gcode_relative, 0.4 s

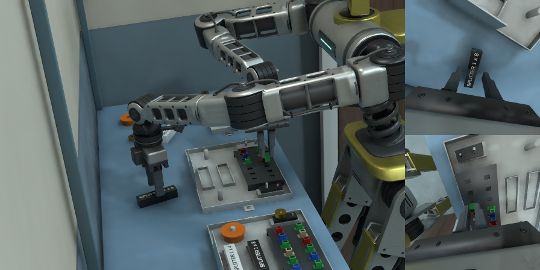R 259 -41 62, 0 0 -100, 100 0 0, 12. L 550 3 44, 0 0 -100, -23 97 0, 46. Base. Camera 579 1427 897, -10 -88 -46, -98 16 -10

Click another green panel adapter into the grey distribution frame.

T1 G91 G1 X0.5 Y-0.3 Z-7.7 A0.0 B0.0 C0.0 S7.7
